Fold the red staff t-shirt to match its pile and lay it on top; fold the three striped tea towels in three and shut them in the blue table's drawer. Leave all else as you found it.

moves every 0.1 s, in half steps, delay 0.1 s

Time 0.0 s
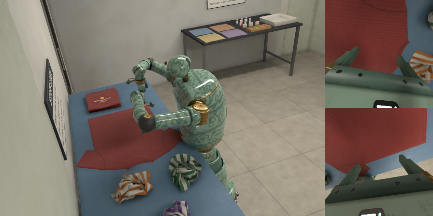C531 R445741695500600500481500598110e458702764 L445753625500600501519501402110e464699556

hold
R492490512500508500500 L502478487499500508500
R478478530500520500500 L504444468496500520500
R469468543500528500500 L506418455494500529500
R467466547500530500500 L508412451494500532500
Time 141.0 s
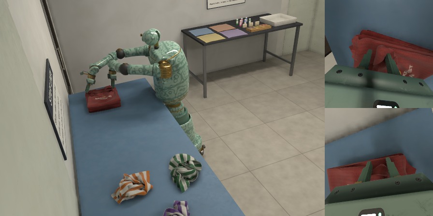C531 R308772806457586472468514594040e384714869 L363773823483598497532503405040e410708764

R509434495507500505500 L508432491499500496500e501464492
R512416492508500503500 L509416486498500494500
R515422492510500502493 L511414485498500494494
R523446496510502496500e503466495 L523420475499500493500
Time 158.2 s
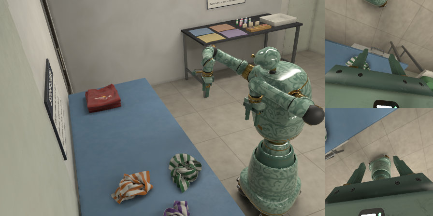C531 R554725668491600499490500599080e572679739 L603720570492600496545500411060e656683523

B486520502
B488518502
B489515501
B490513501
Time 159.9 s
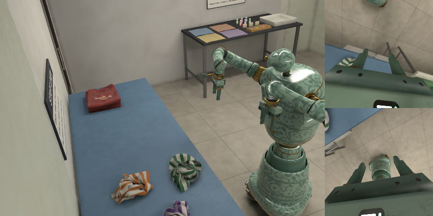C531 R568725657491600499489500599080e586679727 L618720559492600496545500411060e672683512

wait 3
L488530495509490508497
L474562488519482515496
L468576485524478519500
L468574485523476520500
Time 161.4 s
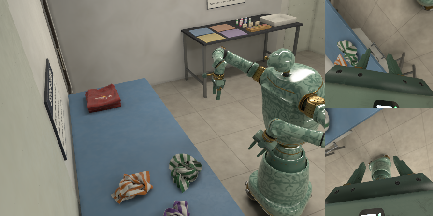C531 R568725657491600499489500599080e586679727 L600758551457587524568549445047e688711505

L466570482523476520500
L466570482523476520496
L467572481524476521500e501524502
L466572479524476521500
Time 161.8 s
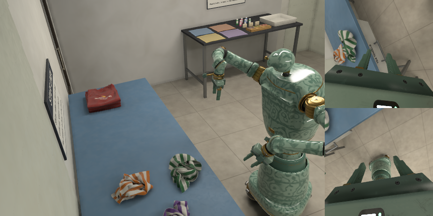C531 R568725657491600499489500599080e586679727 L593773547441576529568566467043e691717505

L466570479523476520500
L467570481523476520495
L467570481523476520500
L466570482523476520500
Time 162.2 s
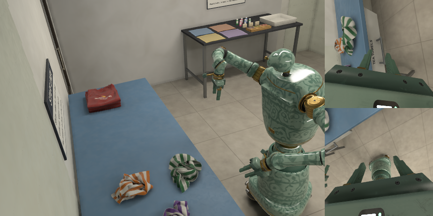C531 R568725657491600499489500599080e586679727 L586788543426561529561579490038e688725506

L466570479523476520500
L467570478521476518497
L465560488513484512500
L459548502
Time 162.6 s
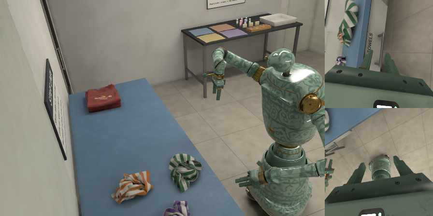C531 R568725657491600499489500599080e586679727 L578802539415546525550586512035e688745512

L453540510
L455538513500498500500
L473522508
hold
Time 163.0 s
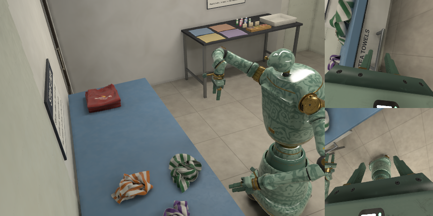C531 R568725657491600499489500599080e586679727 L569812540413543523547587516035e680754517

hold
L500500500
hold
hold
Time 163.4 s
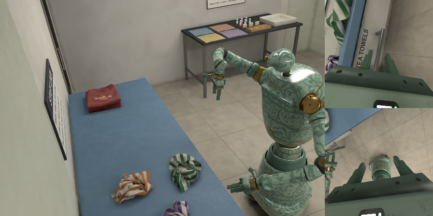C531 R568725657491600499489500599080e586679727 L568813541413543523547587516035e679755518

hold
hold
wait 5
L489504502
L476510505
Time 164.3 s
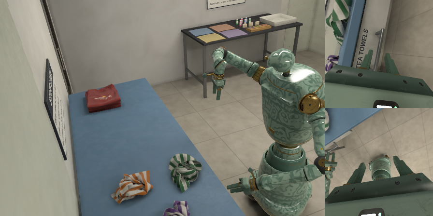C531 R568725657491600499489500599080e586679727 L567814541413543523547587516035e678755519

L468514509
L468514509
L471514509
L474512507
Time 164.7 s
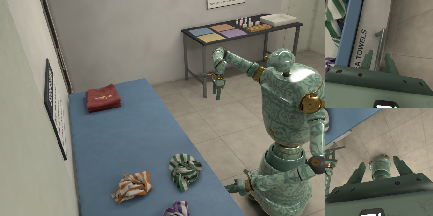C531 R568725657491600499489500599080e586679727 L561817542413543523547587516035e670757522

L483508505
hold
hold
L503498500500500500465
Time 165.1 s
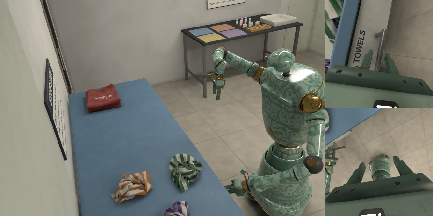C531 R568725657491600499489500599080e586679727 L558818543413543523547587516035e668757523

hold
L500498500
hold
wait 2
L500496500
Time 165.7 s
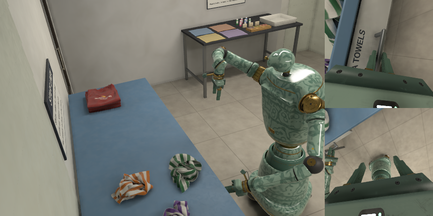C531 R568725657491600499489500599080e586679727 L559818543413543523547587517016e668757523

L504496502
L511496504
L518496505
L526496509
L535496512
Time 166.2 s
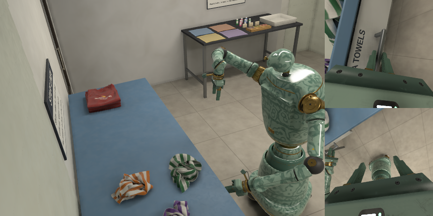C531 R568725657491600499489500599080e586679727 L559818543413543523547587517016e669758523

L543496516
L550496517
L555496521
L561496521
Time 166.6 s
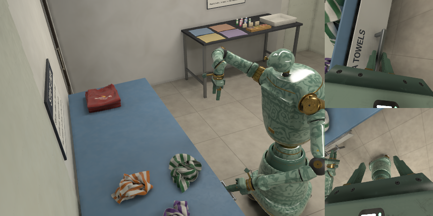C531 R568725657491600499489500599080e586679727 L566818545413543522547587517016e677761523

L568496523
L572496525
L575496525
L576496526
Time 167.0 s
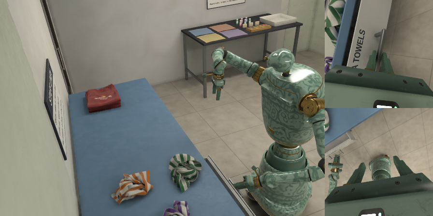C531 R568725657491600499489500599080e586679727 L579818550413543522547587516016e694765526

L578496525
L578494525
L576494523
L575494525
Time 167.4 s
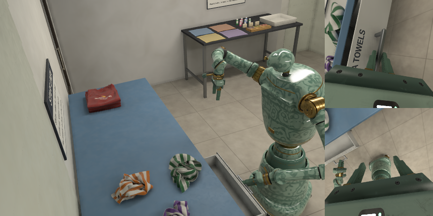C531 R568725657491600499489500599080e586679727 L592818555413543522547587516016e705766528

L574494523500500500500
L569494522
L562494520
L557494517
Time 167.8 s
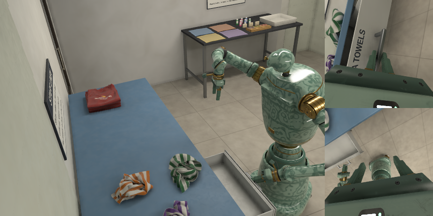C531 R568725657491600499489500599080e586679727 L606818560413543522547587516016e719765533

L552494513
L546494513
L536494508
L522494504
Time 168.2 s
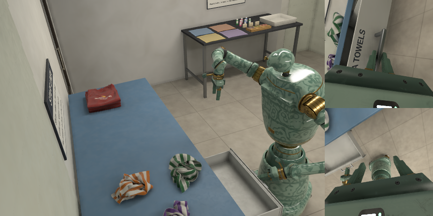C531 R568725657491600499489500599080e586679727 L615818563413543522547587516016e727763537

hold
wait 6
L510494499
L514494501
L518494503
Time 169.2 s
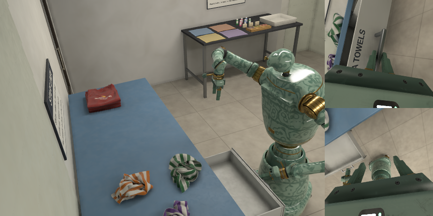C531 R568725657491600499489500599080e586679727 L616818563413543522547587516016e729763538

L522494504
L522494504
L521494503
L521494503
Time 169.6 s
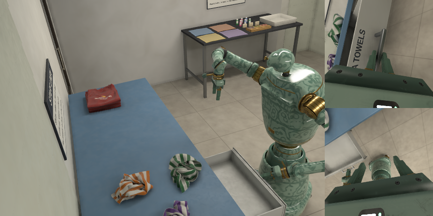C531 R568725657491600499489500599080e586679727 L619818564413543522547587516016e730762539

L521494503
L521494503
L520494504
L521494503
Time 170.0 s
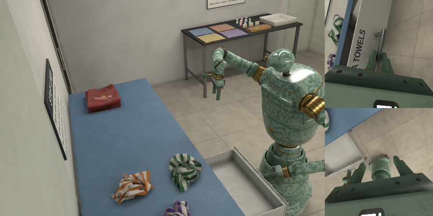C531 R568725657491600499489500599080e586679727 L621818565413543522547587516016e732761540

L521494503
L521494503
L521494503
L521494503
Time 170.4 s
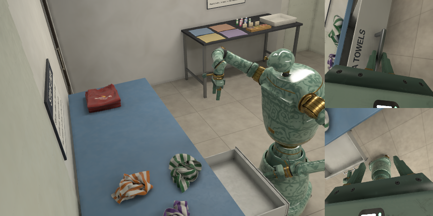C531 R568725657491600499489500599080e586679727 L623818566413543522547587516016e734761541

L521494503
L521494503501498502500
L520494504
L520494504
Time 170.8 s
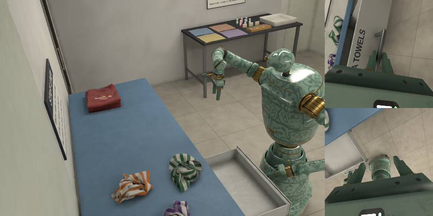C531 R568725657491600499489500599080e586679727 L626818567413543522547587516016e736760542

L521494503
L521494503
L520494504
L520494504
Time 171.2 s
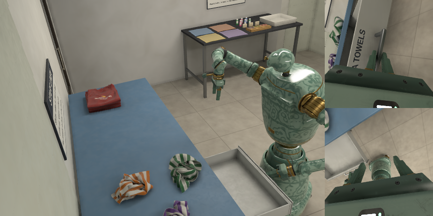C531 R568725657491600499489500599080e586679727 L628818568412543522547587516016e738759543

L520494504
L520494504
L521494503
L521494503
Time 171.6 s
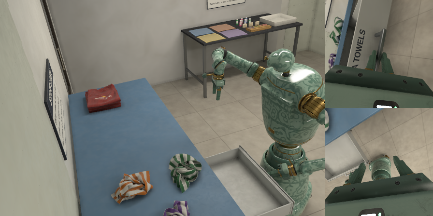C531 R568725657491600499489500599080e586679727 L630818568412543522547587516016e740758544

L520494504
L520494504
L522494504
L521494503
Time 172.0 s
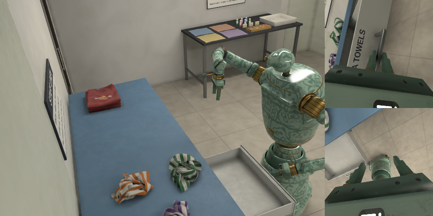C531 R568725657491600499489500599080e586679727 L633818569412543522547587516016e742757545

L520494504
L520494504
L521494506
L520494504
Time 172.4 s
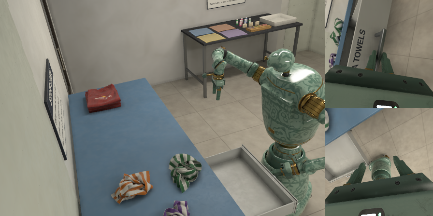C531 R568725657491600499489500599080e586679727 L635818570412543522547587516016e744755546

L520494504
L520494504
L521494506
L520494504
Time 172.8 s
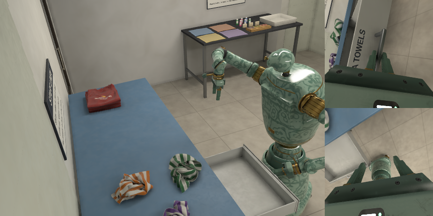C531 R568725657491600499489500599080e586679727 L637818571412543522547587516016e745754547

hold
hold
hold
L503498500500500500500
hold
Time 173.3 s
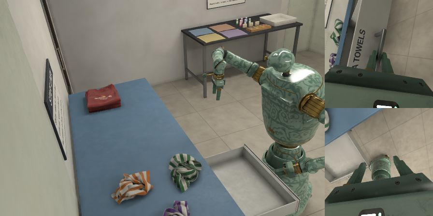C531 R568725657491600499489500599080e586679727 L639818571412543522547587516016e746754548

hold
L503498500
L500500500
hold
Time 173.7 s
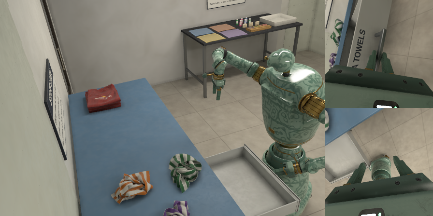C531 R568725657491600499489500599080e586679727 L639818571412543522547587516016e746754548

hold
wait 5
L503498500502500499510
L507496499502500499522
hold
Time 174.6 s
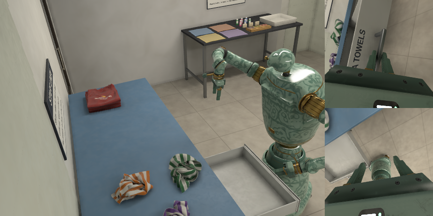C531 R568725657491600499489500599080e586679727 L639818571412543522547587516020e746754548

L510494499
L536480492e518460487
L564466482502500499500e529424472
L551456474506500489500e517414453
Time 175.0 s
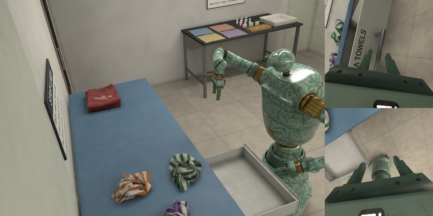C531 R568725657491600499489500599080e586679727 L643816570413543522547587516038e748750546

L523454472510502481500
L502468485508504485500
Le489480475
hold
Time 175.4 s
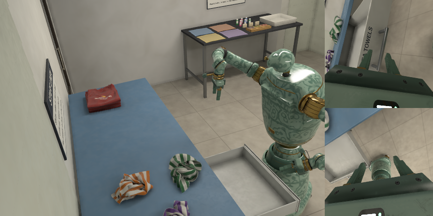C531 R568725657491600499489500599080e586679727 L649808566418551526556581520038e749734537

Le491492484
Le483492478
Le479490473
Le477486467
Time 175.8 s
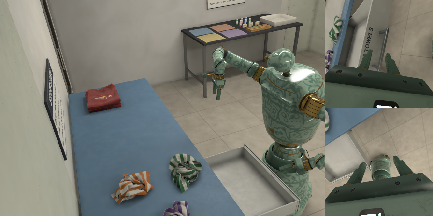C531 R568725657491600499489500599080e586678727 L649808566418550526556581520038e746733533

Le463484458
Le452480449
Le445482450
Le441482451
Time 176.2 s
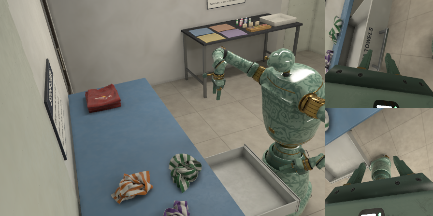C531 R568725657491600499489500599080e586679727 L649808566418550526556581520038e739730524

Le438486456
Le444488464
L502494496503500497500e443478465
L502476487508502488500
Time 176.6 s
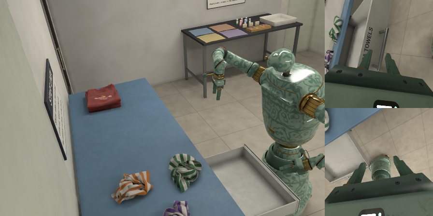C531 R568725657491600499489500599080e586679727 L649808566418550526556581520038e727727515

L504458478511504479500e359400440
L503452473514504474500e343382457
Re500500500 L502448469513504473503e363376487
L505448472513504473500e389378510
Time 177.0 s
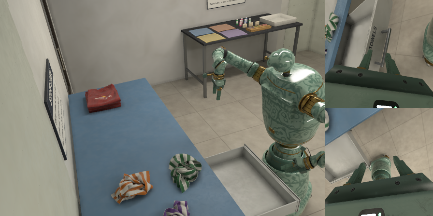C531 R568725657491600499489500599080e586678727 L650801561425558532566571524038e700709505

L498448470512504474500
L472450474502502475500
L445456477490500474500
L432458477485500473500e463406551
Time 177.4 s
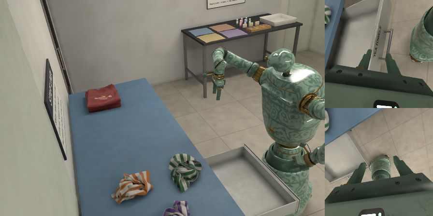C531 R568725657491600499489500599080e586679727 L646789554440572536580554526041e677679513

L432456477485498473500e491416550
L435454477485498473503e500428548
L436454479485498473500e500442543
L435452477483498475500e495454539
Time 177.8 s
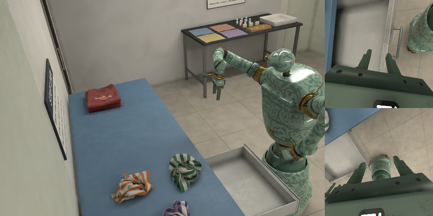C531 R568725657491600499489500599080e586679727 L634781550454584528588541522044e675666521

L442458479486500478500e489470530
L465474488492500485500e493484517
hold
hold
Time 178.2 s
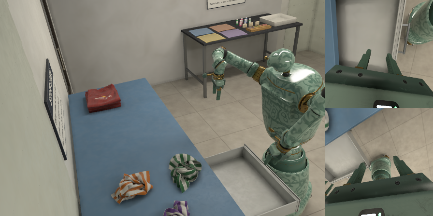C531 R568725657491600499489500599080e586679727 L622773546468593519594529519044e674659527

hold
hold
L500498497
L501494492498500501500
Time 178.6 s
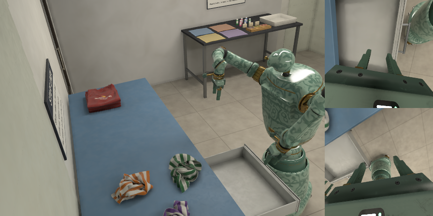C531 R568725657491600499489500599080e586679727 L622773546468593519594529519044e674659527

L500490484497498503500
L500486476497498505500
L501482467497498505500
L503478460495498507500
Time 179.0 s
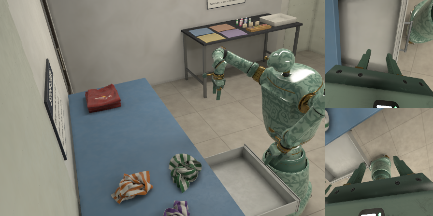C531 R568725657491600499489500599080e586679727 L622771542465592517593532520044e681659526

L506476458495496507500
L506474455495496507500e566516485
L507474454497496508500
L509478452499498508500
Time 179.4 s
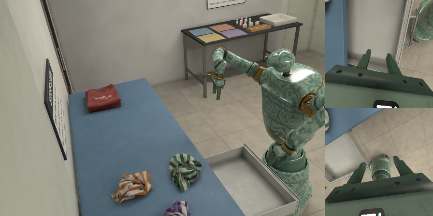C531 R568725657491600499489500599080e586679727 L623765533460591513591537521044e695662522

L510480457499500508500e574540481
L510484462499502508500e574550481
L509488468501502507500e568560480
L506494476504506507500e561570479
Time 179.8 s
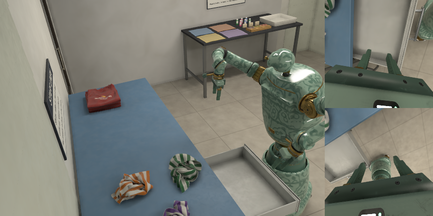C531 R568725657491600499489500599080e586679727 L624762525455588513588542521044e707669519

L500498484505510509500e551580476
L493504495507514508500e537586476
L486506505507520508500e521590476
L476506515505524506500e505594475
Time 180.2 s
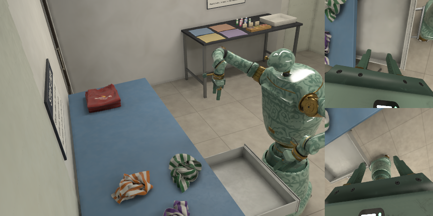C531 R568725657491600499489500599080e586679727 L625761521451585520587547517044e718686514

L467504526504528507500e486594475
L458500534502534506500e469588474
L453496541500538506500e449574475
L449488545497540505500e436562479
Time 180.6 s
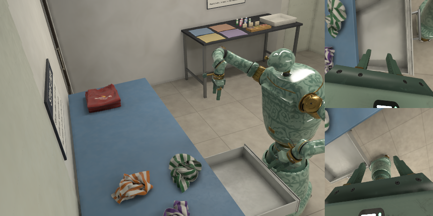C531 R569725657491600499489500599080e586678727 L618763526452582533586550501044e716705509

L447482549493542504500e422550481
L447472549489544502500e415530484
L449464548484544503500e409514490
L453460546480544502500e410498494
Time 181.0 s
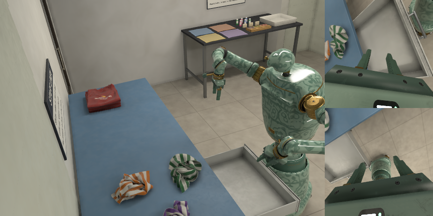C531 R568725657491600499489500599080e586679727 L607759536462582542581552472044e700716505

L456454544477542501500e406484499
L461448537474540501500e409468505
L467446532472536498500e416460510
L471444525470532497500e421448516
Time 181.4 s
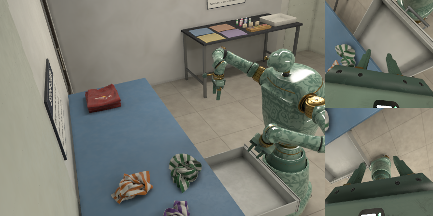C531 R568725657491600499489500599080e586679727 L598750545475589539567545441044e680713505

L476442521469528498500e432442520
L480442517469526498500e445438522
L485442513469522498500e454436524
L489444509472516498500e464438523
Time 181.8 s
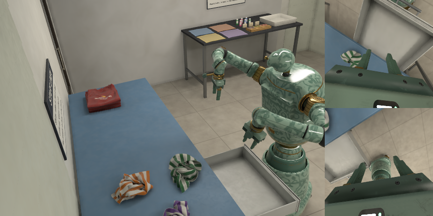C531 R568725657491600499489500599080e586679727 L592738550483596522552528419044e666701509

L494448508475512498500
L495454504476510497500
L497458503479508497500
L498464504483506499500
